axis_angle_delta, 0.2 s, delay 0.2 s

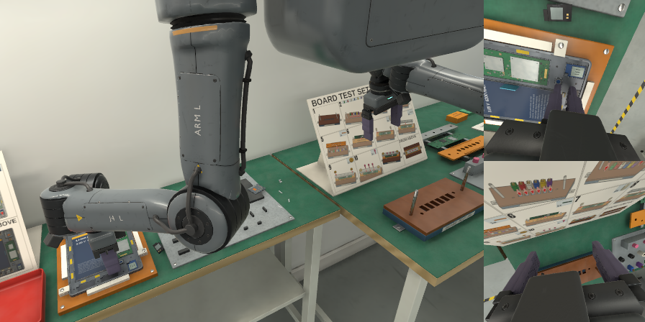R 238 -351 175, 1 -20 -98, -4 -98 20, 94. L 264 453 24, 0 0 -100, -100 0 0, 13. Base. Camera -362 405 587, 78 -38 -49, -46 -89 -6

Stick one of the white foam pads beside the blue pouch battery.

right position: 0.0 0.0 0.0
left position: 0.0 0.0 0.3; rotation: -0.81 -0.34 -0.47 0.3; gripper: 1.3
base: 0.0 0.0 0.0
